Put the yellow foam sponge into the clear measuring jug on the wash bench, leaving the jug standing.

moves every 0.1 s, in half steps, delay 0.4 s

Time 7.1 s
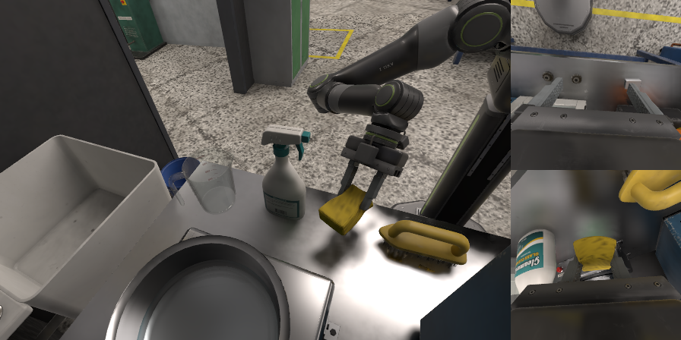C546 R536613332458575449562483424043e538602423 L712560291501600500591499458110e763483339

R463432483489530485500
R461438485489530485500
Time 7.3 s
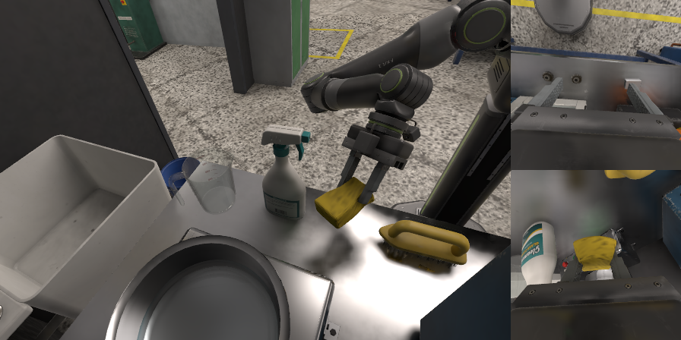C546 R534604330456576453551478417043e533597415 L712560291501600500591499458110e763483339

R457446484489528483500
R453452486490528481500
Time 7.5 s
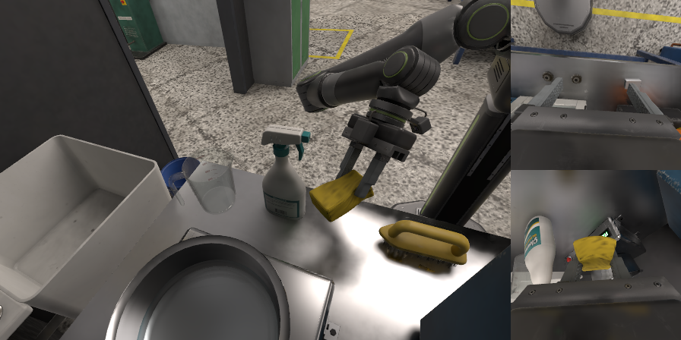C546 R531596328455577455540473412043e529592408 L712560291501600500591499458110e763483339

R449458490490528481500
R446462496490528481500
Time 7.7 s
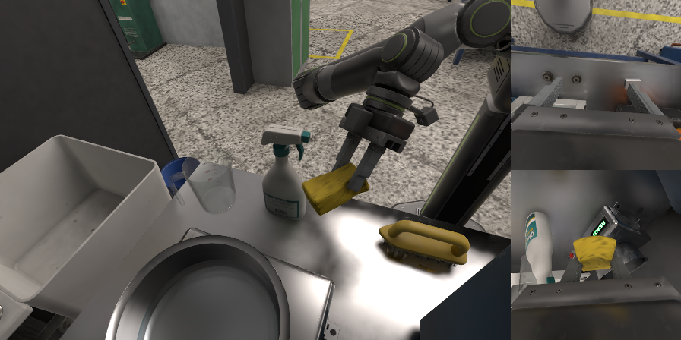C546 R527588325454578457527467410043e527586404 L712560291501600500591499458110e764483339

R444468501492528481500
R441474509494528479500
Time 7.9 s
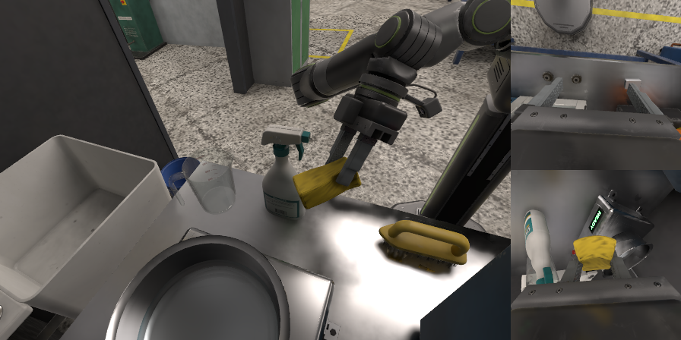C546 R522582324455580459515462409043e525582400 L712560291500600500591499458110e764483339

R438480517496528480500
R438484523498528480500
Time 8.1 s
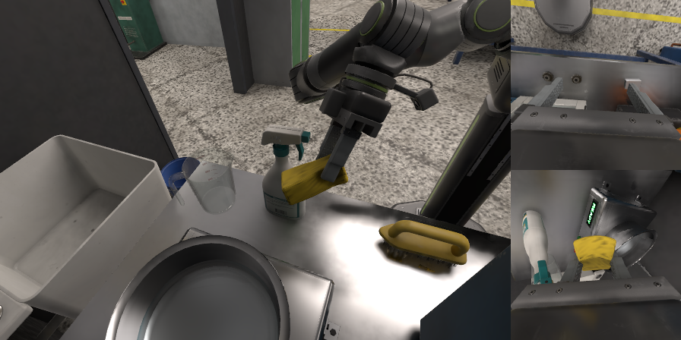C546 R516577322457582461502458409043e524578399 L712560291500600500591499458110e764483339

R437486531498528480500
R437490537498528478500
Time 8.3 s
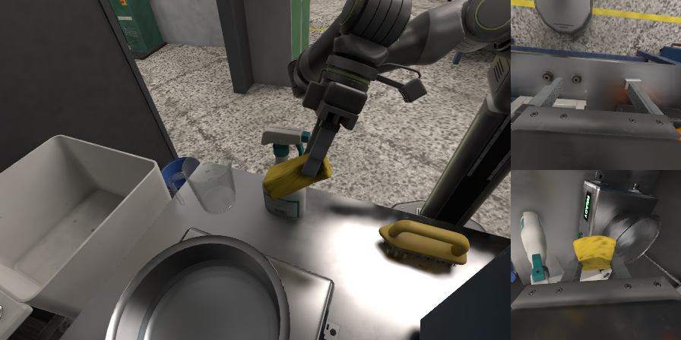C546 R511575322459583462492455411043e523574398 L712560291500600500591499458110e764483339

R438494543498528478500
R438496547500528480500
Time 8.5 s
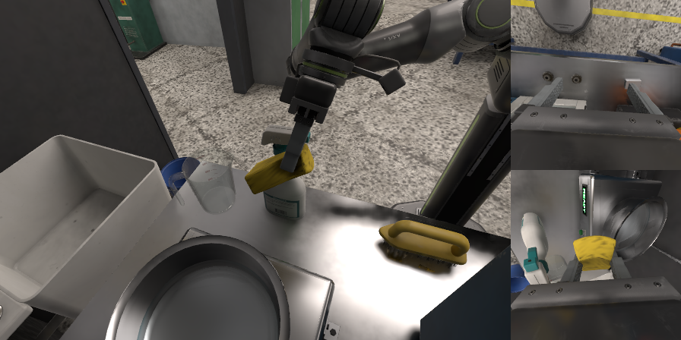C546 R502572324463586466475455414043e522571399 L712560291500600500591500458110e764483339

R440500551500528480500
R441502553500528480500
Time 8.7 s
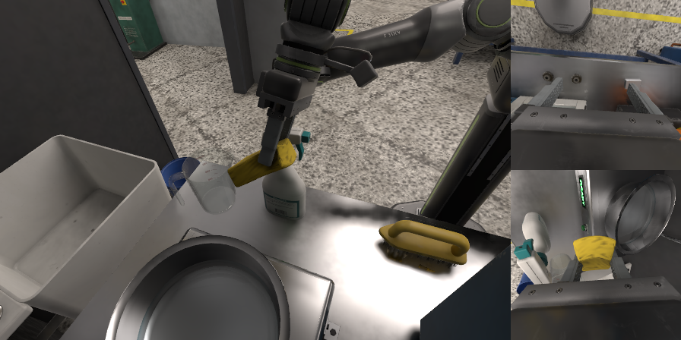C546 R495571327467589469462457418043e522568400 L712560291500600500591500458110e764483339

R445504556500528480500
R449508556498528480500
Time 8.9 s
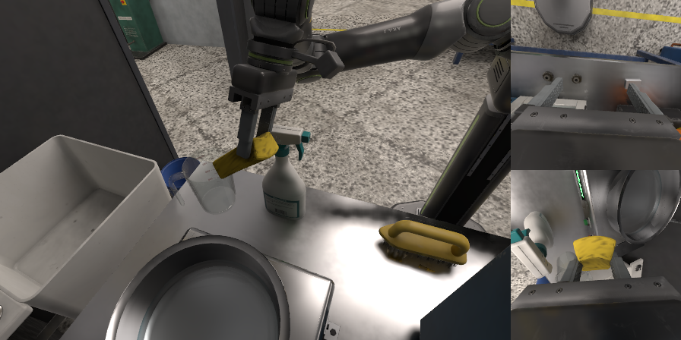C546 R488570331472592472450461423043e521565401 L712560291500600500591500458110e764483339

R451512556498528480500
R454514552498528480500
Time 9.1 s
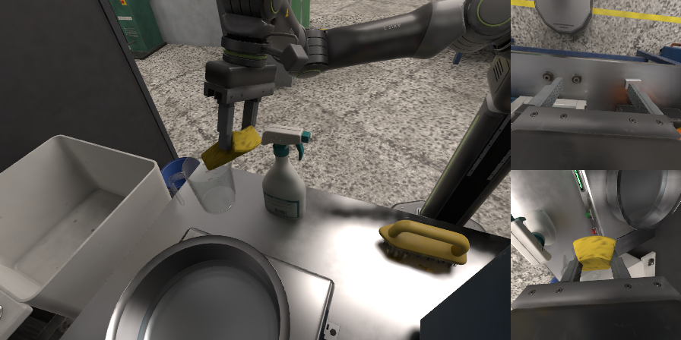C546 R481570337477594474439465429043e521562402 L712560291500600500591499458110e764483339

R456518547498530480500
R460524541496530482500
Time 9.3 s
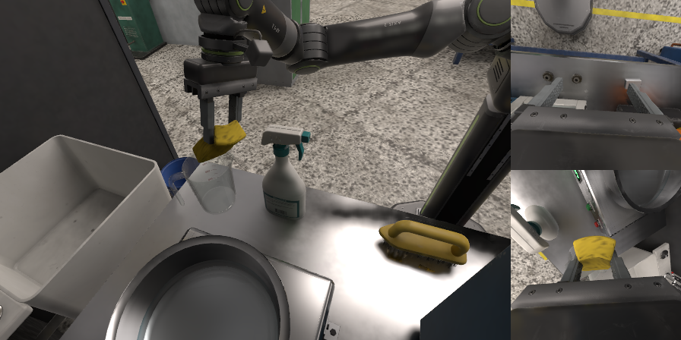C546 R476571341481595476431469434043e521560403 L712560291500600500591499458110e764483339

R469526532495526484500
R476526524497522486500
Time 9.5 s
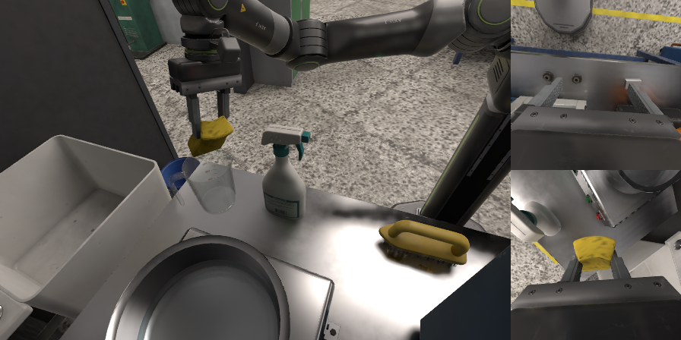C546 R468573349488596477420476445043e521559403 L712560291500600500591499458110e764483339

R485524515499518488500
R491520507499514490500
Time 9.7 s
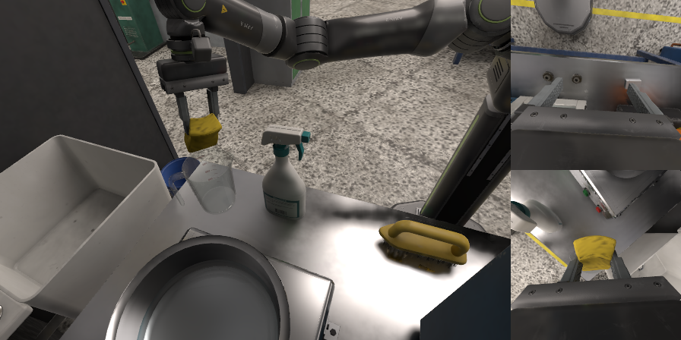C546 R463575354493597477413483455043e521557401 L712560291501600500591499458110e764483339

R498510504
R502500502500502500500
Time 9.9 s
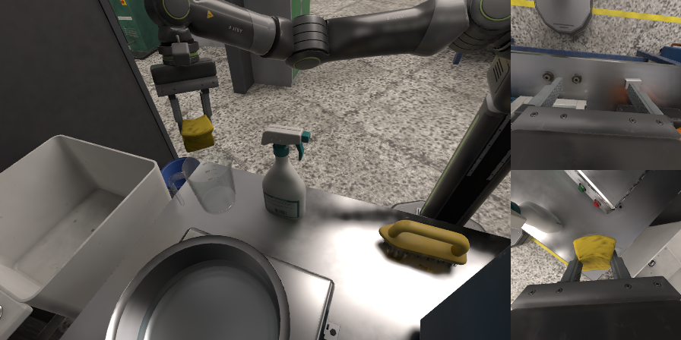C546 R459578358498597475407488464043e521556399 L712560291501600500591499458110e764483339

R504496502
hold
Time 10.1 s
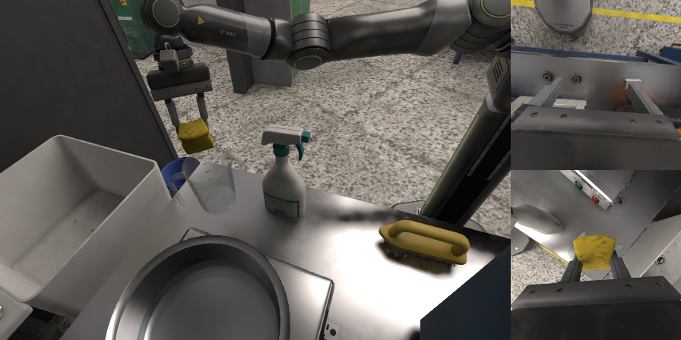C546 R457581360501597474404493471043e521555396 L712560291501600500591499458110e764483339

R506502502
R510522503
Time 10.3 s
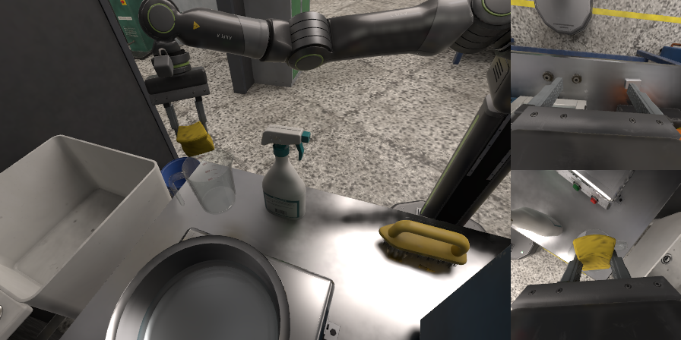C546 R456583360503596474404496474043e521554394 L712560291501600500591499458110e764484339

R514546503
R512568503
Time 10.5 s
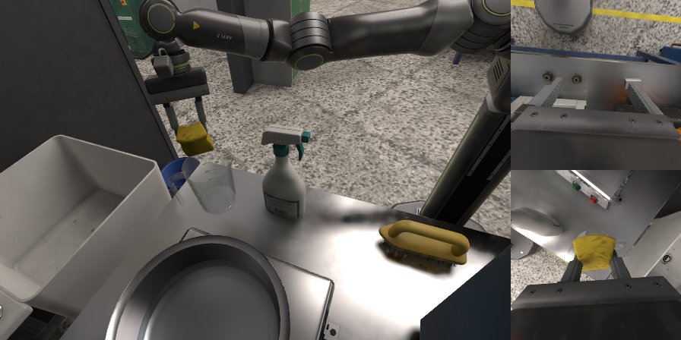C546 R456582360503596474403496474043e521554394 L712560291501600500591499458110e764484339

R508582503
R506588500
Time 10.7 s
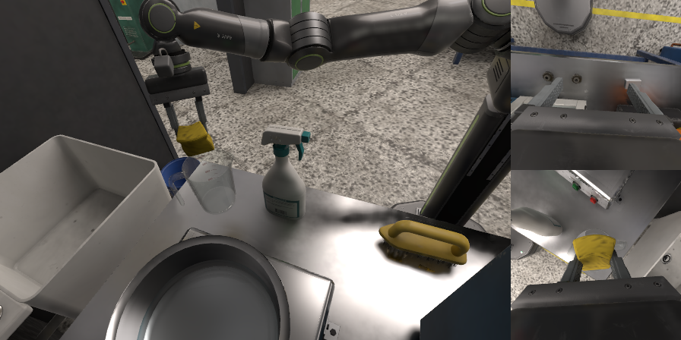C546 R456583360502596474403495474043e521554395 L712560291501600500591499458110e764483339

R504586500
R504576500
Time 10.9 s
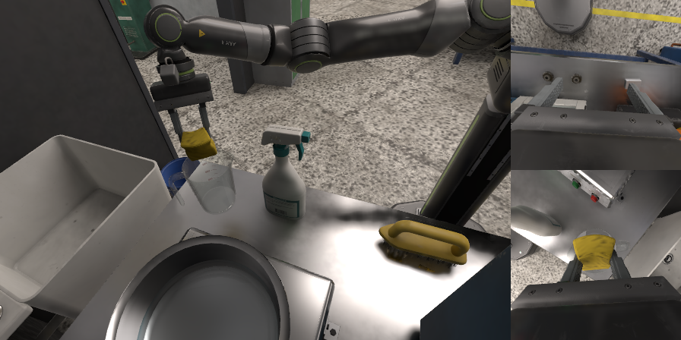C546 R457588360502597474403495474043e521558399 L712560291500600500591500458110e764483339

R504566500
R504550502
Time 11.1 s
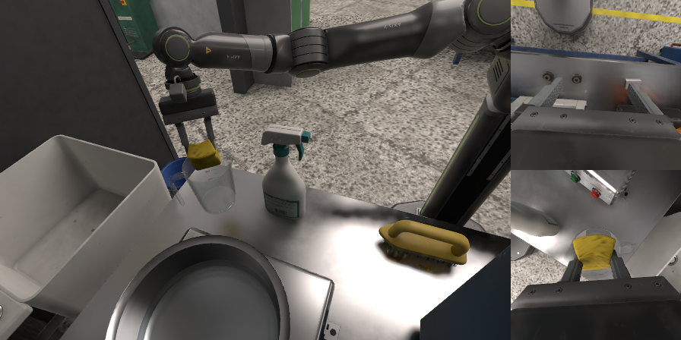C546 R457597360502597474403495474043e521564402 L712560291501600500591499458110e764483339

R504534502
R504514502
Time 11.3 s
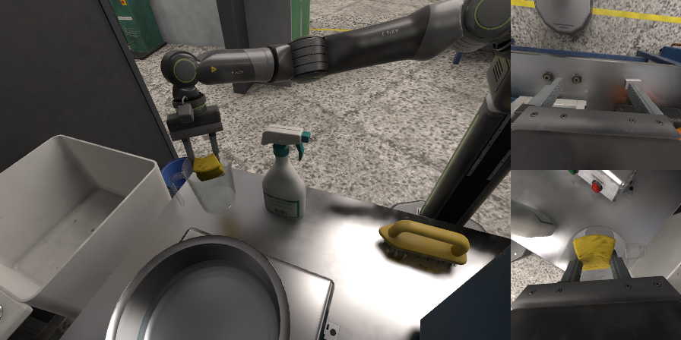C546 R458607360502597474403495474043e522568404 L712560291501600500591499458110e764483339

R504502502
hold
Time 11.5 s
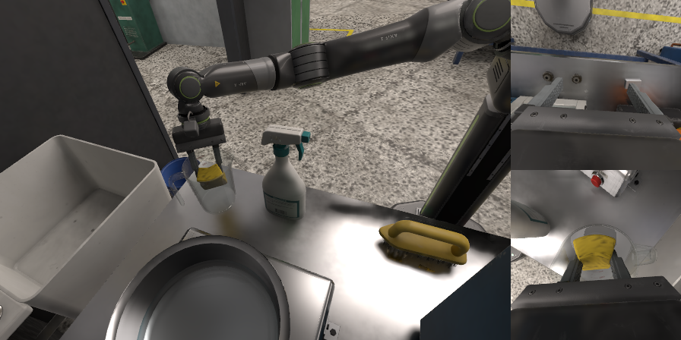C546 R458613360502596474403495474043e523572404 L712560291501600500591499458110e764483339

hold
hold
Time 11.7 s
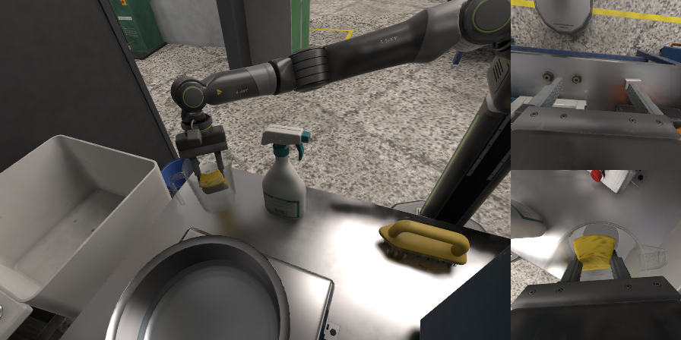C546 R458619360502596474403495474043e523574404 L712560291501600500591499458110e764483339

hold
R504496500
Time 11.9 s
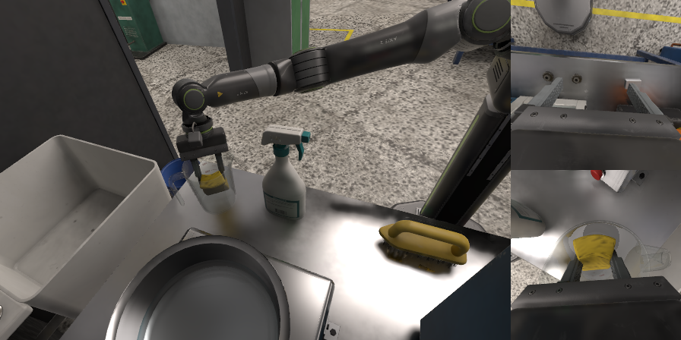C546 R458620360502596474403495474043e523574404 L712560291501600500591499458110e764483339

R504496498
R504496500
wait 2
R504496500500500500526
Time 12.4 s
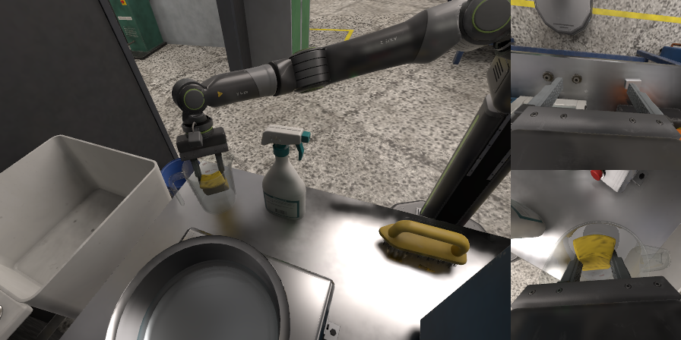C546 R458620360502596474403495474043e523574404 L712560291501600500591499458110e764483339

hold
hold
R504498502
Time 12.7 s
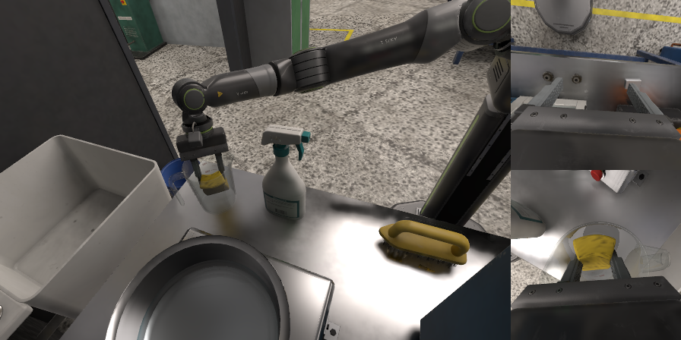C546 R458620360502596474403495474043e523574404 L712560291501600500591499458110e764483339

hold
hold
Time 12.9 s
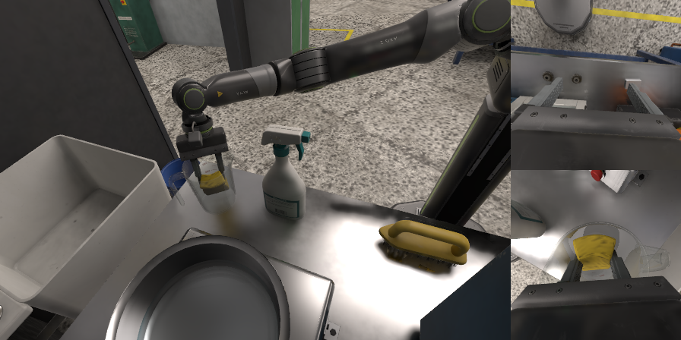C546 R458620360502596474403495474043e523574404 L712560291501600500591499458110e764483339

R502494502
R504472500
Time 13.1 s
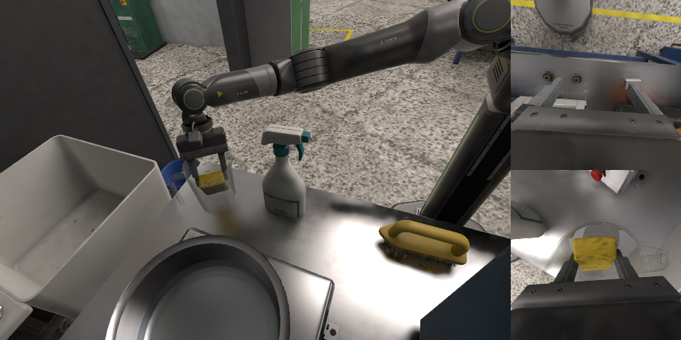C546 R458620360502597474403496474058e523574404 L712560291501600500591499458110e764483339

R504444500
R504418502
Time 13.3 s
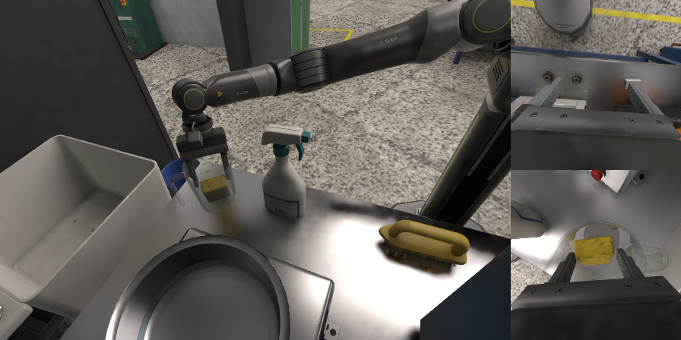C546 R458620360503596474403496474069e523574404 L712560291501600500591499458110e764483339

R504402502
R504392502
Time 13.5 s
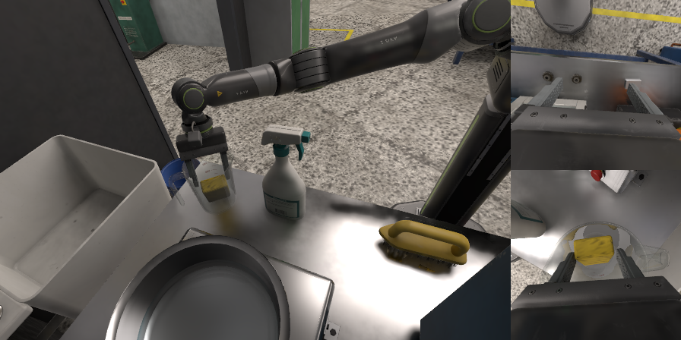C546 R458620360503596474403496474069e523574404 L712560291501600500591499458110e764483339

R504392500500500500540
R504400500500500500540
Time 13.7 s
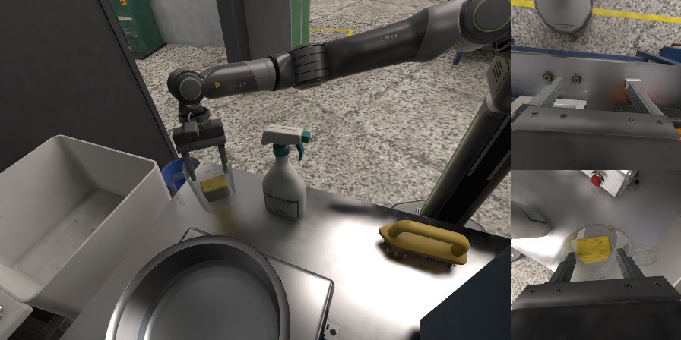C546 R458614360502597474403495474069e523572404 L712560291501600500591499458110e764483339

R506416500500500500540
R504450502500500500540
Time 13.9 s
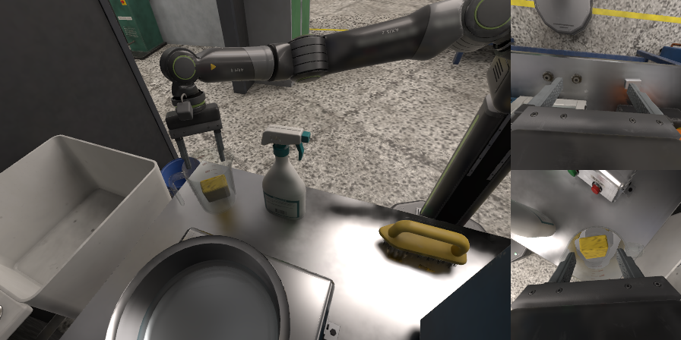C546 R458601360502597474403495474069e522567403 L712560291501600500591499458110e764483339

R504482502
hold
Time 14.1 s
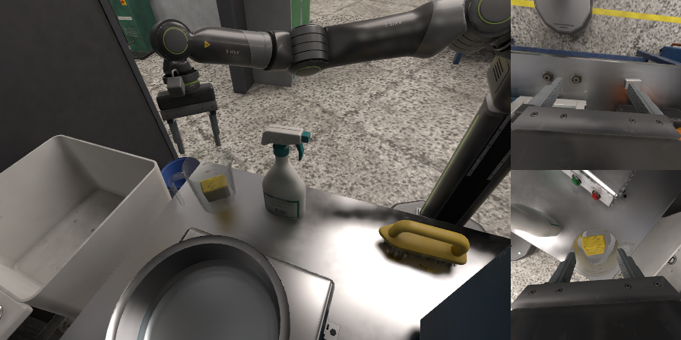C546 R458589360502596474403495474069e521561401 L712560291501600500591499458110e764483339

hold
hold
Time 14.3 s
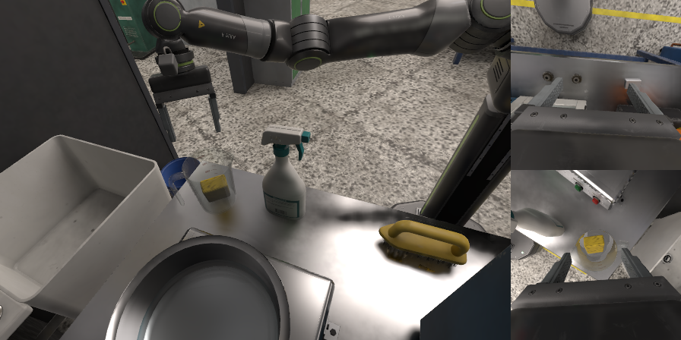C546 R458581360502596474403495474092e521556398 L712560291501600500591499458110e764483339

hold
hold
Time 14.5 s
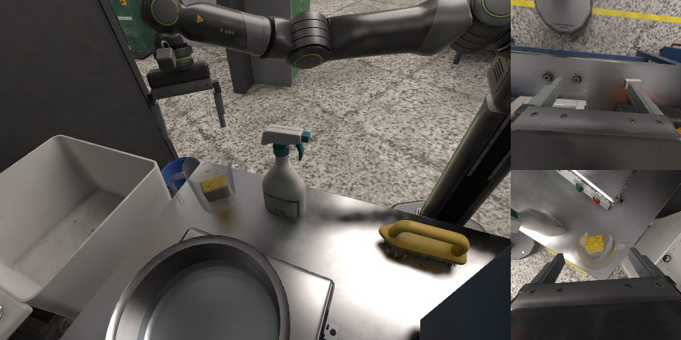C546 R458580360503596474403496474110e521554397 L712560291501600500591499458110e764483339

hold
R504500502
hold
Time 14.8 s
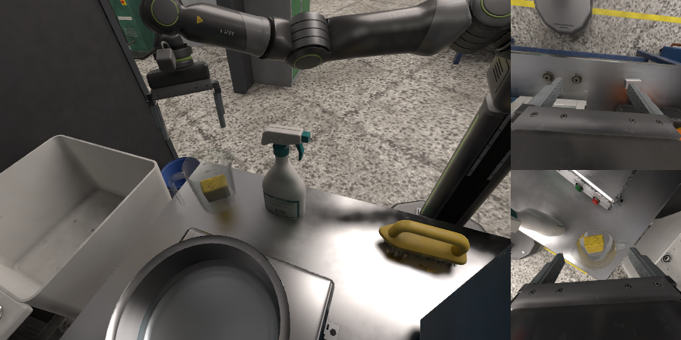C546 R458580360503596474403496474110e521554397 L712560291501600500591499458110e764483339

hold
hold
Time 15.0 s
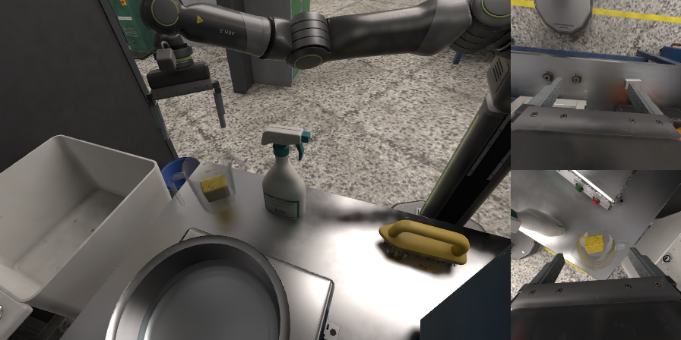C546 R458580360503596474403496474110e521554397 L712560291501600500591499458110e764483339

hold
hold
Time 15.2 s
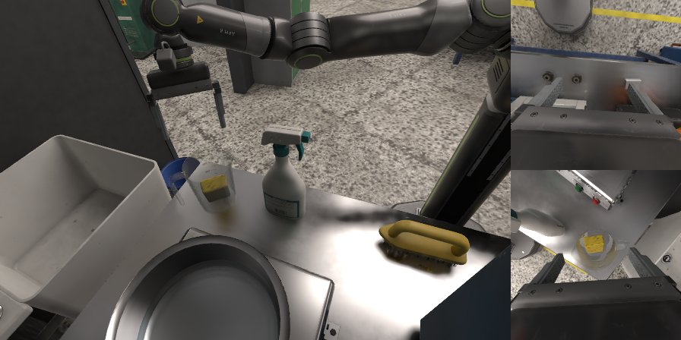C546 R458580360503596474403496474110e521554397 L712560291501600500591499458110e764483339

hold
hold
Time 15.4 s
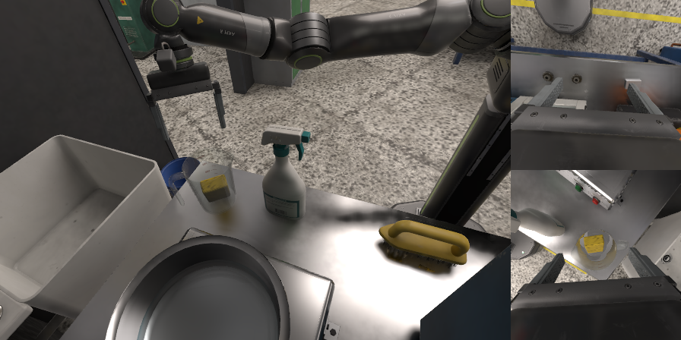C546 R458580360503596474403496474110e521554397 L712560291501600500591499458110e764483339

hold
hold
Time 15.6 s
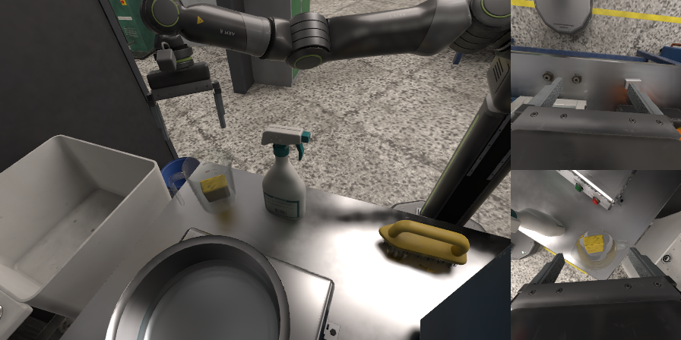C546 R458580360503596474403496474110e521554397 L712560291501600500591499458110e764483339

hold
hold
